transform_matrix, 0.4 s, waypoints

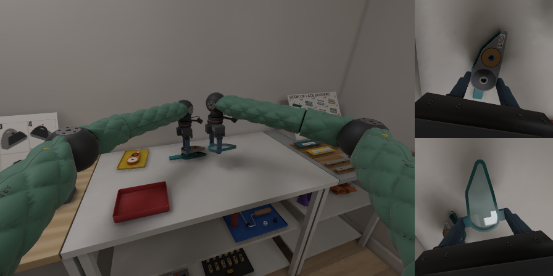R 897 -206 107, 0 0 -100, -99 -13 0, 85. L 1016 -79 57, 0 0 -100, -99 -12 0, 56. Camera 157 -21 498, 89 -18 -41, -20 -98 0
right matrix: 0.127 -0.992 -0.004 0.897 -0.992 -0.127 0.002 -0.206 -0.003 0.004 -1.000 0.107; gripper: 0.085
left matrix: 0.122 -0.993 0.003 1.016 -0.993 -0.122 -0.002 -0.079 0.002 -0.003 -1.000 0.057; gripper: 0.056

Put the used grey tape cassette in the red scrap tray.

right matrix: 0.127 -0.992 -0.004 0.897 -0.992 -0.127 0.002 -0.206 -0.002 0.004 -1.000 0.107; gripper: 0.072
left matrix: 0.204 -0.979 0.003 0.971 -0.979 -0.204 0.002 -0.049 -0.001 -0.004 -1.000 0.089; gripper: 0.042
